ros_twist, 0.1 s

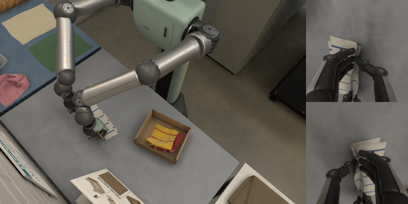R 593 -112 33, -15 4 -99, -96 22 16, 0, tips 0 -6 143, 23 13 147, 0 11 148, -23 13 147. L 631 58 33, -15 4 -99, 96 -22 -16, 0, tips 0 5 142, 23 -13 146, 0 -12 148, -23 -13 147. Base. Camera 903 499 1202, -44 -26 -86, -62 78 8

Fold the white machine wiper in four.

right_twist: {linear: {x: 0.023, y: -0.005, z: -0.016}, angular: {x: 0.04, y: 0.04, z: 0.00}}
right_gripper: {position: 0.000}
right_thumb: {thumb_x: 0.000, thumb_y: 0.000, thumb_z: 0.000}
right_index: {index_x: 0.000, index_y: 0.000, index_z: 0.000}
right_middle: {middle_x: 0.000, middle_y: 0.000, middle_z: 0.000}
right_ring: {ring_x: 0.000, ring_y: 0.000, ring_z: 0.000}
left_twist: {linear: {x: 0.023, y: -0.006, z: -0.018}, angular: {x: 0.00, y: 0.05, z: 0.00}}
left_gripper: {position: 0.000}
left_thumb: {thumb_x: 0.000, thumb_y: 0.000, thumb_z: 0.000}
left_index: {index_x: 0.000, index_y: 0.000, index_z: 0.000}
left_middle: {middle_x: 0.000, middle_y: 0.000, middle_z: 0.000}
left_ring: {ring_x: 0.000, ring_y: 0.000, ring_z: 0.000}
cmd_vel: {linear: {x: 0.000, y: 0.000}, angular: {z: 0.00}}
